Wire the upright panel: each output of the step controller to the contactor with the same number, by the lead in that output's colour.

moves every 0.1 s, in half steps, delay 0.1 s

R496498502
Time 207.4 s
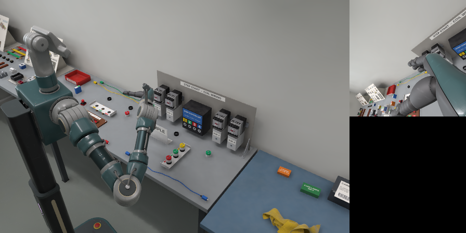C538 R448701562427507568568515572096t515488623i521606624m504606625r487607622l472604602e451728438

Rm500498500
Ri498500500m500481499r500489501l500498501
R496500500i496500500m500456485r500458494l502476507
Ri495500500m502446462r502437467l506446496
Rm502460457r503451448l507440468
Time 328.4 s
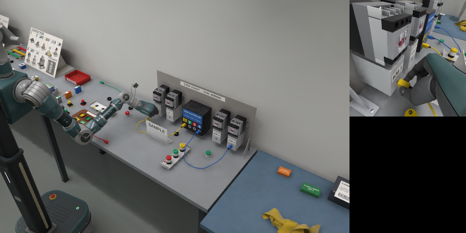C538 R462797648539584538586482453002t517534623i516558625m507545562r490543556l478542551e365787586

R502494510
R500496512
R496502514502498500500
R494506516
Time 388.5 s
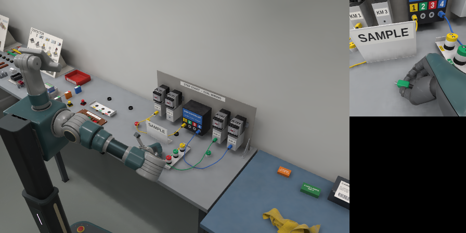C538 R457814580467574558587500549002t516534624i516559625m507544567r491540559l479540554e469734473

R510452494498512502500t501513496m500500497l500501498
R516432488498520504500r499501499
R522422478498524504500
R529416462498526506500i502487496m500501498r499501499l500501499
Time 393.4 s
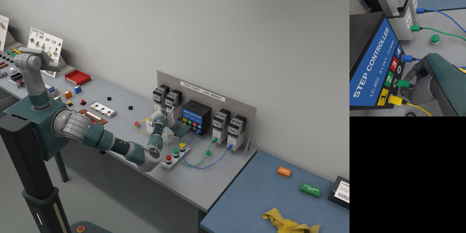C538 R509799609529567568577527442002t515535624i516559625m507545562r490543555l478542550e463760510

R496498498t503518494i503480492
hold
hold
hold
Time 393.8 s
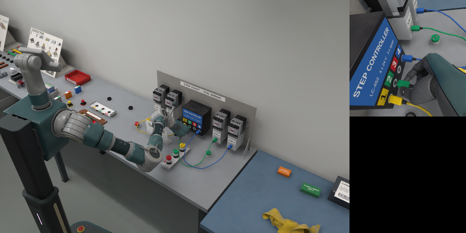C538 R509799609529567568577527442002t516534624i516559625m507545562r490543555l478542550e463760509

hold
Rt502516494i503483493
R498498502t502512496i502487495
R498496504
R498496506t502513496i502486495
R500496508t502516494i503482493
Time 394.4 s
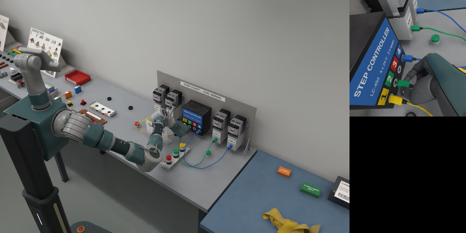C538 R509798609529567568577527442003t516534624i516559625m507545562r490543555l478542550e463760510

R500496510t503520493i504479491
R500496510t504523491i505476489
R498494510t504525489i505473487
R496490512t504528487i506471485
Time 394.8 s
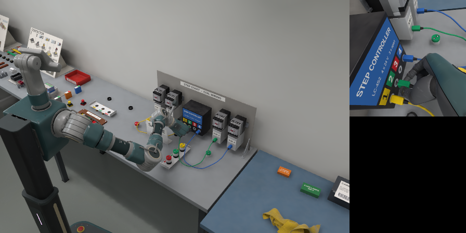C538 R509798610529567568576527441002t516535624i516559625m507545562r490543555l478542550e463760511

R498492512t504527488
R498500512t503529487i506470485
R500502510
R504500508
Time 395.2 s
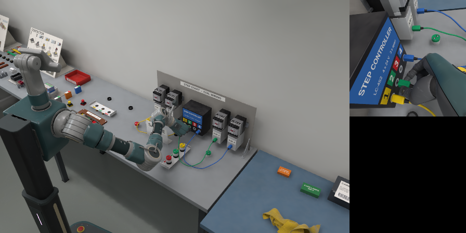C538 R509798610529567568576526441001t516536623i516559625m507545562r490543555l478542550e463760512

R506496508
R506490508
R504492510
R500496514
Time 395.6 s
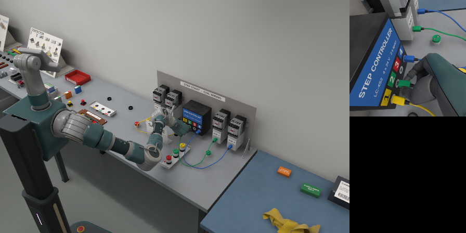C538 R510798610529568568576526441001t514536623i516559625m507545562r490543555l478542550e463760512

R496500516
R494502520
R496498518
R500492516
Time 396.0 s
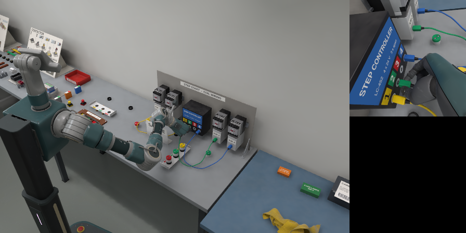C538 R509798611529568568576526441001t514537623i516560625m507545562r490543555l478542550e463760513

R504490514
R506494512
R506500510
R504504510
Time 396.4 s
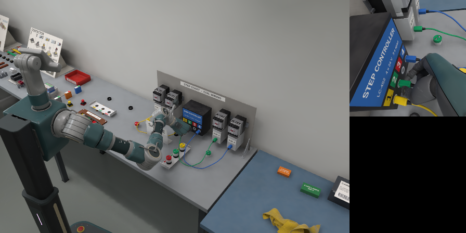C538 R510798611529568568576526441001t513537623i516560625m507545562r490543555l478542550e463760513

R502502512
R500498514
R500496516
hold
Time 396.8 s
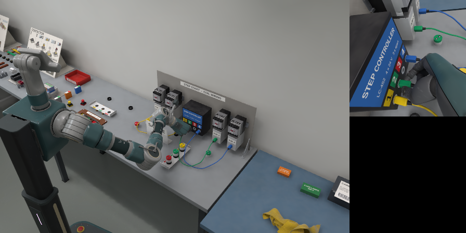C538 R510798612529568568576526441001t512537623i516560625m507545562r490543555l478542550e463760513

hold
R496496508
R492496504t505522491i505476490
R492498504t501508498i501491498
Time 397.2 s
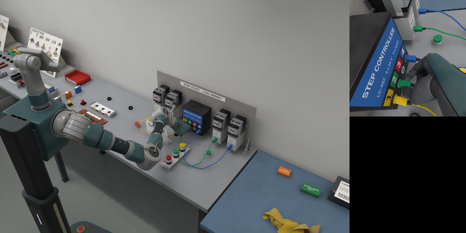C538 R510798611529567568576526441001t513537623i516560625m507545562r490543555l478542550e463760513

Rt499500500i500501500
R494496504t499499500
Rt499498499i500500499
R496498500500500500500t500497500i500500499
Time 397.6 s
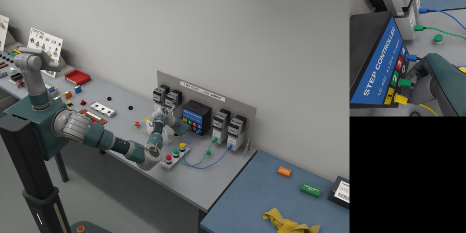C538 R510798612529567568577526441004t513536623i515565626m507545562r490543555l478542550e463760513

Rt500496500i500500499
R496498500
R494496498500498500500
R488488488498494500500
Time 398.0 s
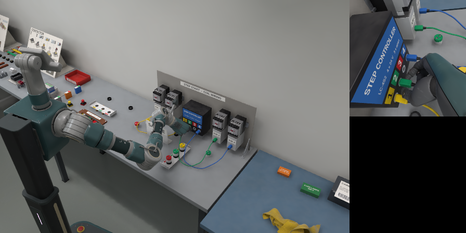C538 R509798612529567568577526442007t513534623i515566625m507545562r490543555l478542550e463760513

R482476476494488502500
R480460480492480502500i501498500e521470468
R478448490490476502500t500494501i501502500m500499503r500499502l500499501e526462476
R472434490486472504500t501488501i500509500m500499506r500498506l501498505
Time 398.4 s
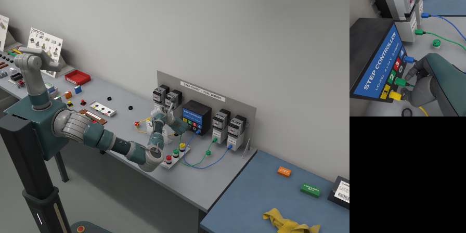C538 R506792608521571568583525449008t513532623i515565625m507545562r490543555l478542550e465757507

R466420485486468504500t502488501m499500507r500499504l500499504
R462416479486466502500i500506500m499500506r500497504l501498504
R462422477484466502500m500500506r500499505l500499504
R468438483486470500500t501498500i500501500l501499504
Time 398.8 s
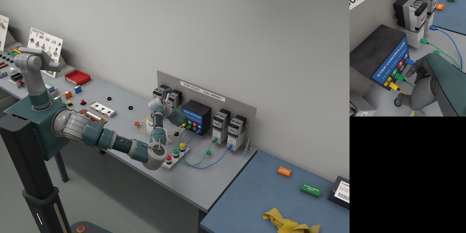C538 R498776604504578563592522467025t514520624i515575625m506544570r490540561l479539556e471747501

R480456488488476500500r500501503
R494480496492482500500r500500502
R502498502494488500500l500500501
R504504502
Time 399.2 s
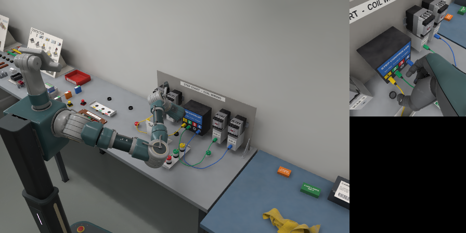C538 R495769602494583556596520481026t515518624i515575625m507544574r490540565l479539559e473741498

R500502502500498500500m500500501
hold
hold
R498496498e502492496
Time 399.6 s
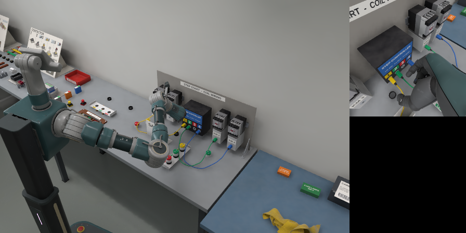C538 R495770603493583555597520483026t515518624i515575625m507544574r490540566l479539560e473741498

R498490498e502486496
R496480498e502480498
R496470500e500472500
R496458500e500462500
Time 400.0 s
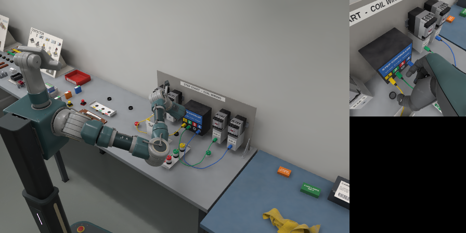C538 R495767602493583555597520483026t515518624i515575625m507544574r490540566l479539560e474739498

R496448500e500456500
R498448498e500454500
R498452498e500454500
R496454498e500456500
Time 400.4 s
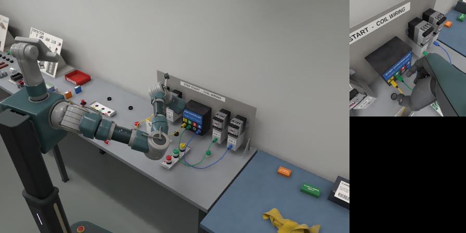C538 R496756602493583555597520483026t515518624i515575625m507544574r490540566l479539560e474730498

R496454500e500458500
R496456500e500458500
R498458500e500458498
R498458500e500458498
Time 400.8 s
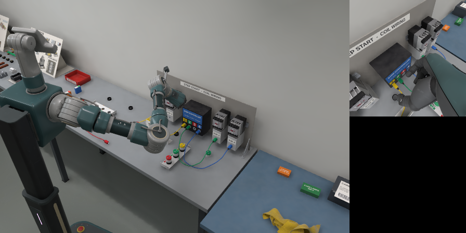C538 R495746602493583555597520483026t515518624i515575625m507544574r490540566l479539560e474720498

R496460498e500458498
R496458498e500458498
R496456498e500458500
R498458500e500458500
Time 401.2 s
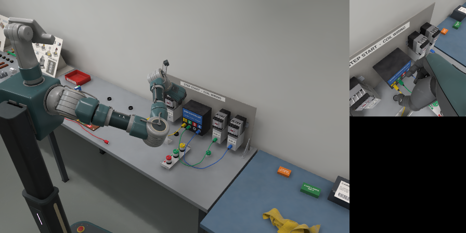C538 R496737602493583555597520483026t515518624i515575625m507544574r490540566l479539560e474711498

R496460500e500458500
R496466500e500460498
R496476498e498470496
hold
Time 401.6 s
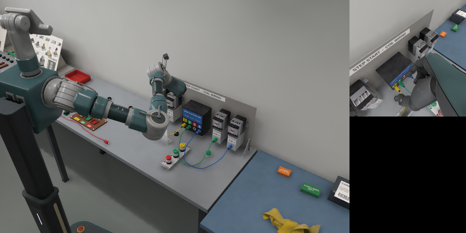C538 R495730603493583555597520483026t515518624i515575625m507544574r490540566l479539560e474702498

hold
R498498500
hold
hold
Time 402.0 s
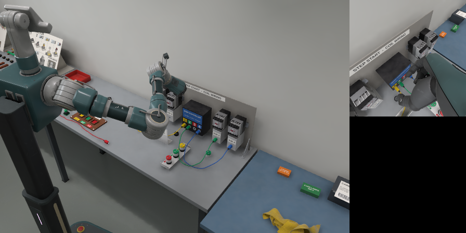C538 R496729602493583555597520483026t515518624i515575625m507544574r490540566l479539560e473700498

B500501501
B504508511
B511521528
B518535546
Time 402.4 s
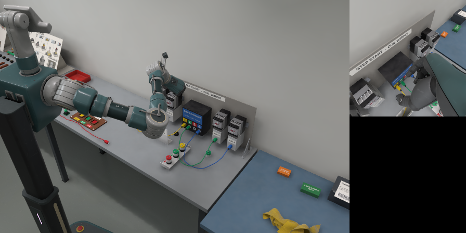C538 R493729606492583555597520485026t515518624i515575625m507544575r490540566l479539560e473700500

B522543556
B522543556
B519536547
B512524531
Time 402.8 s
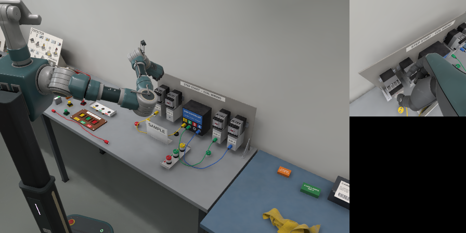C538 R461729646483583553598519501026t515518624i515575625m507544575r490540566l479539560e461701535

hold
hold
hold
hold
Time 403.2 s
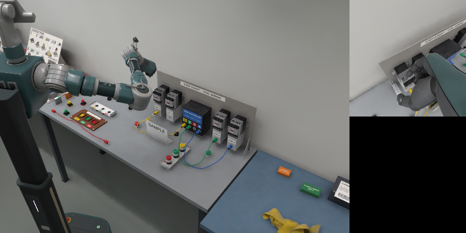C538 R455729651481583552598520504026t515518624i515575625m507544575r490540566l479539560e456700544

hold
hold
hold
hold
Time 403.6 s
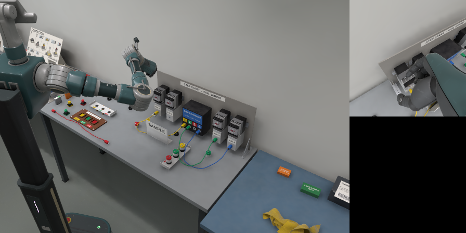C538 R454729652481583552598520504026t515518624i515575625m507544575r490540566l479539560e456701545

hold
hold
R496494500498494498500
R494492500494488498500
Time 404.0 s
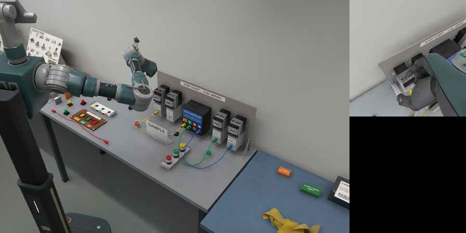C538 R455729652481583552598520504026t515518624i515575625m507544575r490540566l479539560e456700545

R490502496492480496500
R486520492490476496500
R480542490488472494500
R476562488486470492500
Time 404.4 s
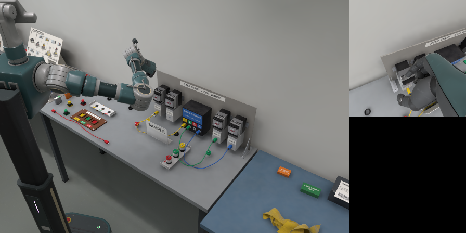C538 R453732651476587543597518518026t515518624i515575625m507544575r490540566l479539560e456699544

R474574486486468492500
R472578486486468492500
R472580486488468490500
R472582486488468488500
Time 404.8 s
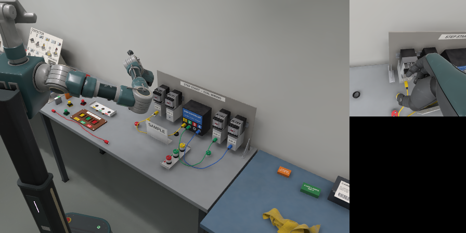C538 R447749647473592527591515540026t515518624i515575625m507544575r490540566l479539560e456702542

R472580486488468488500
R472574486490468488500e494512500
R474570484490470488500
R474564486490470488500
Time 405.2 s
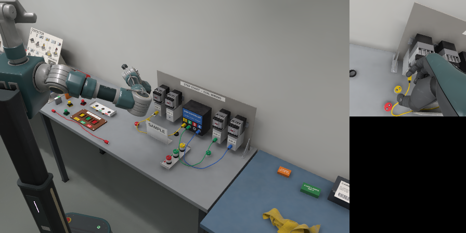C538 R442766644477596513580511559026t515518624i515575625m507544575r490540566l479539560e454706542

R474560486492468486500
R476554486492468486500
R478550486492470486500
R478546488494470484500
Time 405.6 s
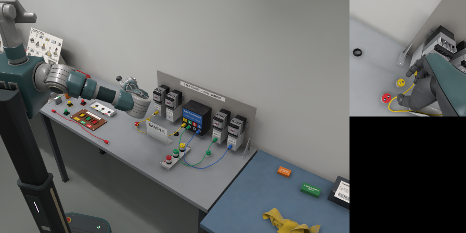C538 R437779641485599502564509576026t515518624i515575625m507544575r490540566l479539560e452709542

R478542488496468484500
R480540488496468484500
R480538488496470484500
R480538490496470484500
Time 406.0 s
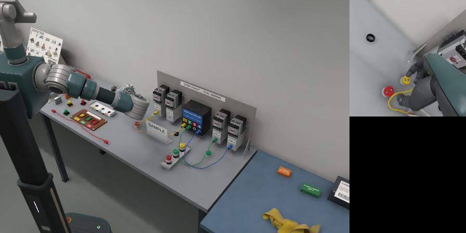C538 R433789638497600496545505589026t515518624i515575625m507544575r490540566l479539560e450712543

R482536490498468482500
R484536490500468484500
R486532492500474486500
R488526496500478488500e498504506
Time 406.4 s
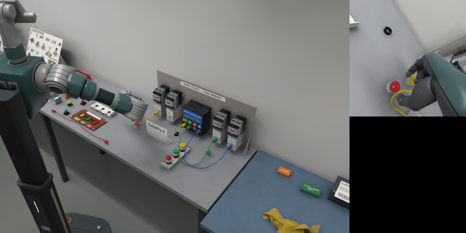C538 R431797636510599496524502597026t515518624i515575625m507544575r490540566l479539560e449715543

R492522498502482490500
R496516500502488492500
R496508498500494496500
hold
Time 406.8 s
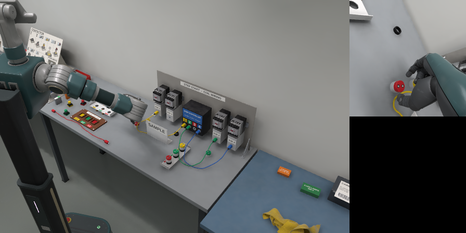C538 R429802636517598498512500599026t515518624i515575625m507544575r490540566l479539560e448716544

hold
hold
R500502498500504502500
R502506498502512506500
R504508500502516508500
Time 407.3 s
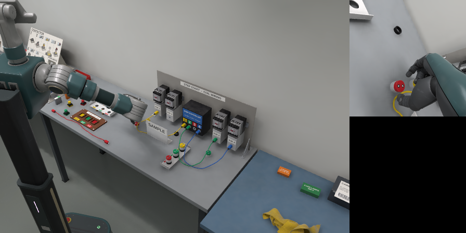C538 R430802636517599498513500599026t515518624i515575625m507544575r490540566l479539560e448716544

R504506502502518508500
R502508500502518508500
R504508500502518508500
R506508500504518508500
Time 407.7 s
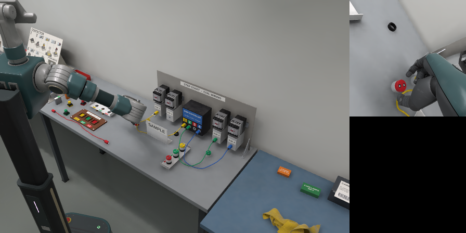C538 R431804636510599497526500597026t515518624i515575625m507544575r490540566l479539560e446719544

R504508500504516508500
R502508500504516508500
R502508500504516508500
R502508500504514506500
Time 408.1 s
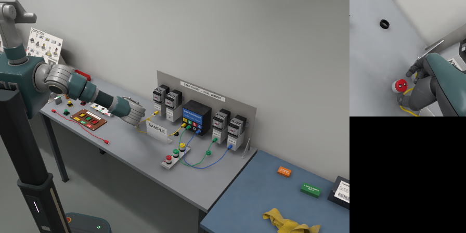C538 R432806637503600499538500592026t515518624i515575625m507544575r490540566l479539560e445721543

R502508500502510504500
R500510498
R498510498500502500500
R498510498
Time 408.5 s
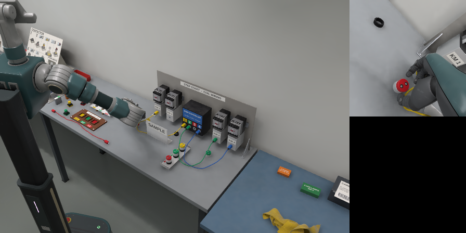C538 R433808637500600500545500589026t515518624i515575625m507544575r490540566l479539560e443723543

R498510498
R498508498
R498508500
R498506500
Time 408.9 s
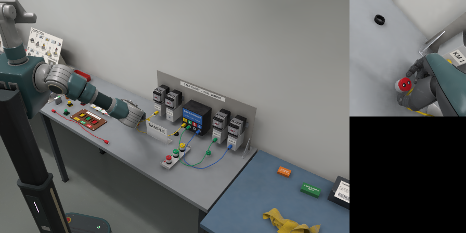C538 R432811637500600500545500589026t515518624i515575625m507544575r490540566l479539560e442724543

hold
R498500498
hold
hold
Rt500505500i500496500
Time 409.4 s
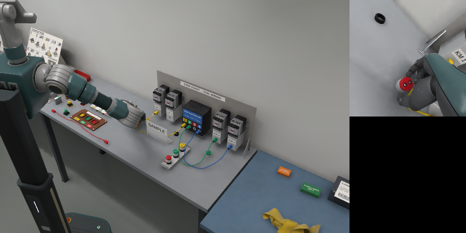C538 R433812637500600500545500589026t515518624i515575625m507544575r490540566l479539560e442724544

hold
Ri500496500
Rt500504500i500496500
Ri500496500
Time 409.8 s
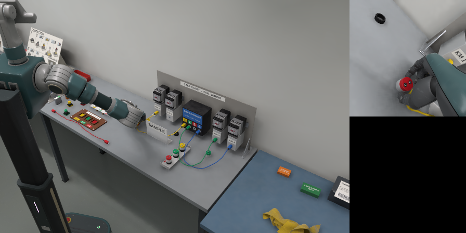C538 R433812637500600500545500589019t515523624i515571625m507544575r490540566l479539560e442724544

Rt500503500i500496500
Rt500504500i500496500
Ri500496500
Rt500502500i500498500
Rt500506498i500493498m500500498r500500498l500501499
Rt500509498i501491498m500500497r500500497l501500497
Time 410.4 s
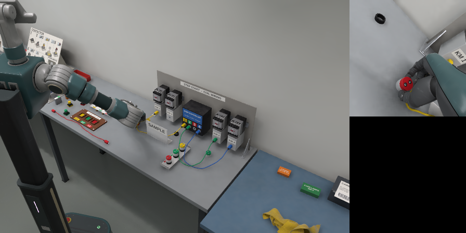C538 R433812637500600500545500589014t515526625i515567626m507544575r490540566l479539560e442724544

Rm500500497l501501497
Rm500500497r500500497
Rt501509498m500500497r500500497l501500498
Rm500500497r500500497l500500498
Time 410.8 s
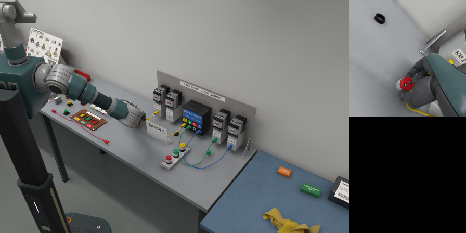C538 R433812637500600500545500589013t515527624i515566625m507544571r490540563l479540557e442724544

Rm500500497r500500497l500500498
hold
R498494500i501491498m500500497r500501497l500501498
R496488500500502500500
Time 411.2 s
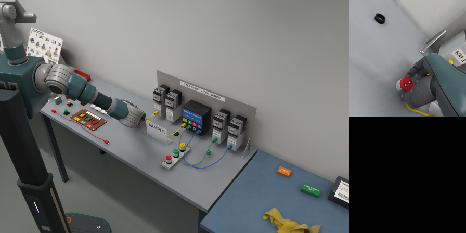C538 R433812637500600500545500589013t515527624i515566626m507544567r491540559l479540554e442724544

R492486504500510500500m500500497l500501498
R488492512500520500500m500500497r499501499
R482496518500528500500
R480498522500534500500e470526528
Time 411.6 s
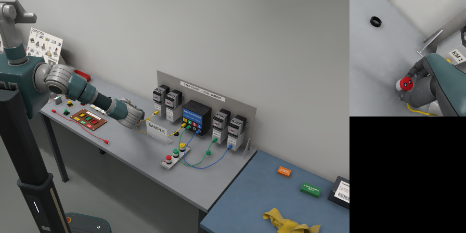C538 R431810639499600500554500584013t515527624i515566626m507544563r490541557l478541552e441726545

R478498522502536500500m500501500r500502499l500501499e467526535
R478500522500538498500
R478500522500538498500
R478498524500536500500
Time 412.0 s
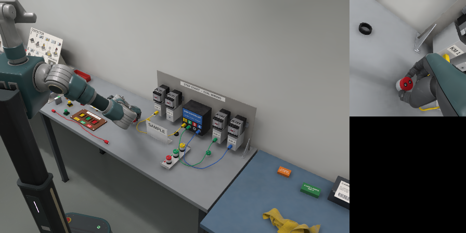C538 R427810645500600500575500566013t515527624i515566626m507545563r490543556l478542551e433732551

R478498522500536500500
R478500522500536500500
R478498524500536498500
R478498522500536498500
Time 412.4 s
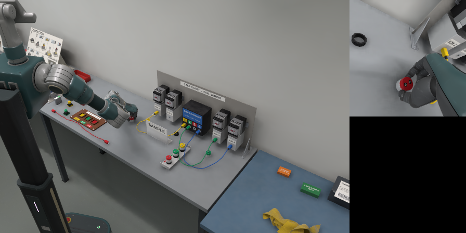C538 R422810651499600500592500540014t515527624i515566626m507545563r490543556l478542551e421737563

R478498522500536500500
R478500522500536500500
R478500524500536500500
R478500522500536500500
